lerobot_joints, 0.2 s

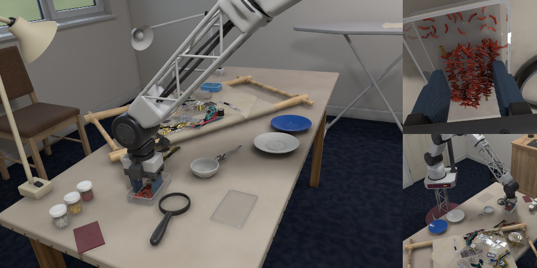R joints -48 36 20 77 0 47 85, 691 735 22, 0 0 -100, -60 -80 0, 50. Camera -68 787 540, 86 -25 -44, -31 -95 -7
{"j1.pos": -47.6, "j2.pos": 36.2, "j3.pos": 20.2, "j4.pos": 76.9, "j5.pos": -0.1, "j6.pos": 46.9, "j7.pos": 84.9, "grip.pos": 53}

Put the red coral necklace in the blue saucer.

{"j1.pos": -47.7, "j2.pos": 36.6, "j3.pos": 20.4, "j4.pos": 76.8, "j5.pos": -0.2, "j6.pos": 46.3, "j7.pos": 85.0, "grip.pos": 50}
